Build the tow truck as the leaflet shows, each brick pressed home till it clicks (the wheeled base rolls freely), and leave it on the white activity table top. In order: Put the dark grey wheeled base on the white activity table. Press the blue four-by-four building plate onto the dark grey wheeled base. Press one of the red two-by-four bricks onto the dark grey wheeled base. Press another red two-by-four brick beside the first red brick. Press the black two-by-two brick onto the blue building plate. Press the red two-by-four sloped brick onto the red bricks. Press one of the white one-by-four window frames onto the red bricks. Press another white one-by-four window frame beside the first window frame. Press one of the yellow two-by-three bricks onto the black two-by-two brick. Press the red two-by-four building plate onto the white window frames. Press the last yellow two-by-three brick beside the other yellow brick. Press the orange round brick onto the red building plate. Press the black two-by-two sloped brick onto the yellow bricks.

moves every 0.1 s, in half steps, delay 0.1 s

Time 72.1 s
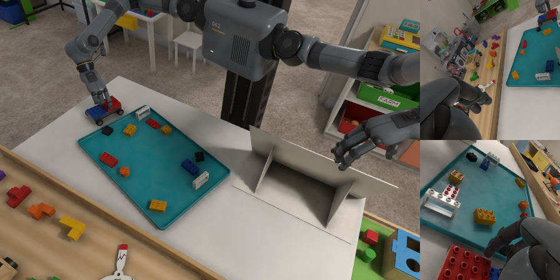C546 R411697478505600505555501417039t517509624i527584625m506544575r487540566e429626571 L594612347500600500600500503096t517513622i529394623m506393625r482393621e631605421

Ri500499500
Rt500501500
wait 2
R502484501
R508468496t500501500i500498500
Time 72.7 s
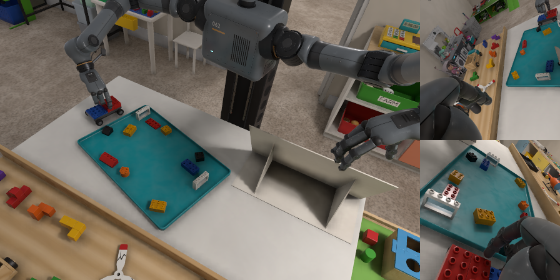C546 R411697478505600505555501417037t517510624i527582625m506544575r487540567e429626571 L594612347500600500600500503096t517513622i529394623m506393625r482393621e631605421

R533468483500504500500t500507500i500495500e499474502
R558478468500510500500t500510500
R576490458498514499500i500495500
R586500453498514499500t500502500i500495500
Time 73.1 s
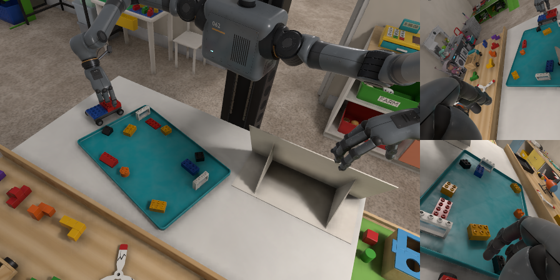C546 R419691473505600504551501414028t517517624i526578625m506544575r487540567e429621571 L594612347500600500600500503096t517513622i529394623m506393625r482393621e631605421

R589504450497514501500t500498500i500499500
R589504448497516501500t500503499i499494499m500500499r500500499
R591504449497516501500t500501500i500498500m500499500
R591506450497516501500t500505499i499494499m500500499
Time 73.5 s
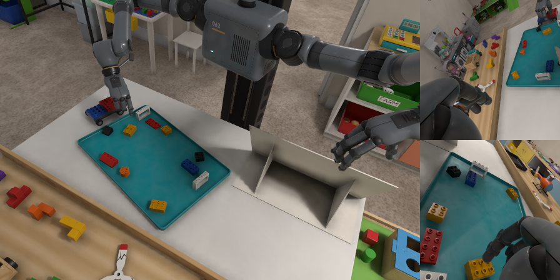C546 R439692462504600503541501409023t517519623i526573625m506544575r487540567e428624569 L594612347500600500600500503096t517513622i529394623m506393625r482393621e631605421

R591504450496516499500t499500500i500501500m500500501
R591504450496516499500t499500500
R589506450497516501500t500499500
R589506448497516501500
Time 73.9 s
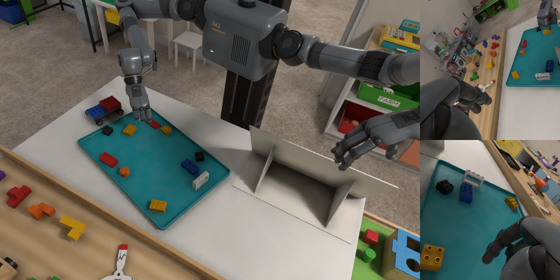C546 R459693450504600501530500404022t516520623i526572625m506544575r487540566e427636561 L594612347500600500600500503096t517513622i529394623m506393625r482393621e631605421

R589504448497516501500
R591504450497516501500
R589504450497516501500
R589506450499516502500
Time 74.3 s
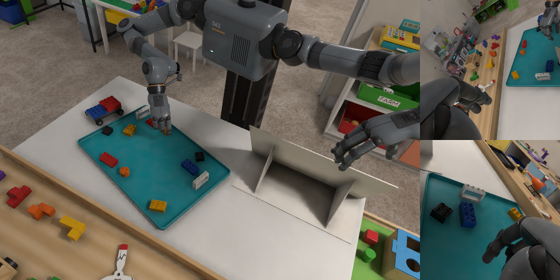C546 R479694439503600499518499402022t517520623i526573625m506544575r487540566e429653545 L594612347500600500600500503096t517513622i529394623m506393625r482393621e631605421

R591506450499516502500
R591504450497514501500
R584504453497514501500
R576504458497514501500e547520422
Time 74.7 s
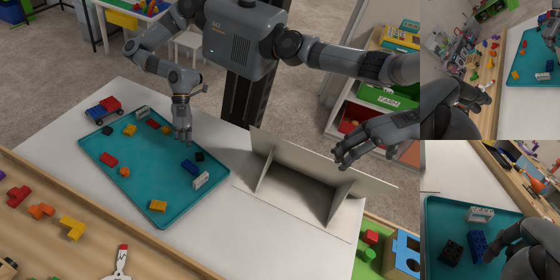C546 R498695428502600499506498400022t517520623i526573625m506544575r487540566e438665524 L594612347500600500600500503096t517513622i529394623m506393625r482393621e631605421

R558502468497510501500
R538500480
R518500491500502500500
hold
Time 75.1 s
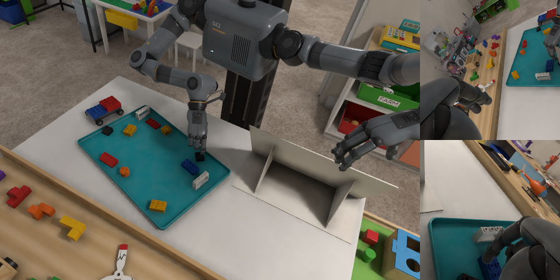C546 R509695421500600498500498400022t517520623i526573625m506544575r487540566e447668511 L595612347500600500600500503096t517513622i529394623m506393625r482393621e631605421

hold
hold
R496518501500496500500
R493536502500494500500
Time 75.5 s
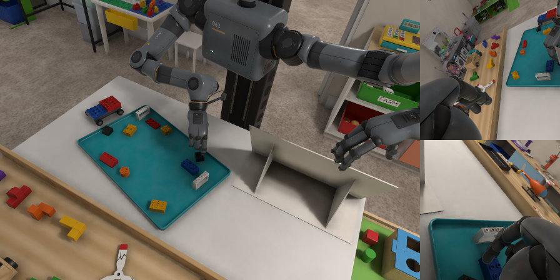C546 R510695421500600498500498400022t517520623i526573625m506544575r487540566e447668510 L594612347500600500600500503096t517513622i529394623m506393625r482393621e631605421

R493544502500496500500
R496540501
R499532502500498500500
R499522502
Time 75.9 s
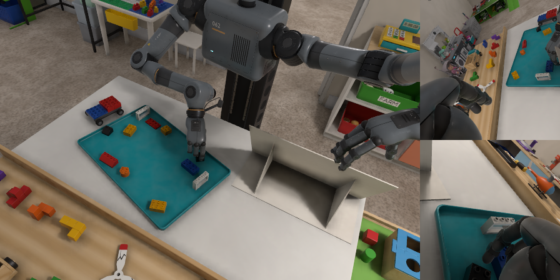C546 R508704422500600498502498400022t517520623i526573625m506544575r487540566e447670514 L594612347500600500600500503096t517513622i529394623m506393625r482393621e631605421

R500510500
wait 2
Rt500502500i500498500
Rt500505500i499493500
Ri499491500
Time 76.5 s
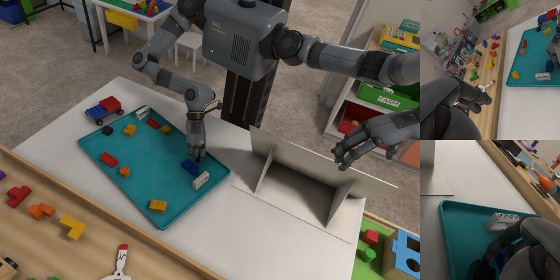C546 R509706422500600498503498400022t517520623i526573625m506544575r487540566e447671515 L594612347500600500600500503096t517513622i529394623m506393625r482393621e631605421

Rt500504500i500496500
Ri500497499m500500499
Rt501514497i499488496m500500497r500501498
Rt502523493i498478492r500500497
